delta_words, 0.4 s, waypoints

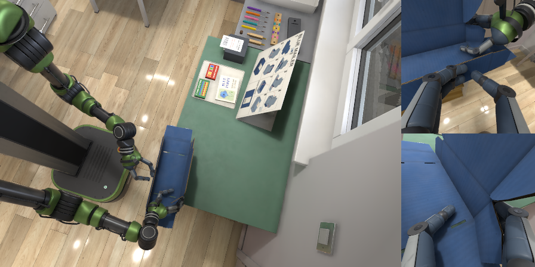R -69 1207 63, 68 47 57, 73 -36 -58, 47, tips 0 -33 145, 12 32 147, -12 32 146. L -194 1180 148, 64 53 -56, -65 0 -76, 8, tips 0 14 145, 12 -10 145, -12 -12 147. Base. Camera 1995, 3 96 29, 100 -3 0

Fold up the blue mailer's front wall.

R left 3 down 18 away 3 tipnear 1 open 25t500474501i500500500m500500501 L right 32 near 8 tipaway 2 tipleft 2 open 4t500500500i500493502m500500500 B500500500
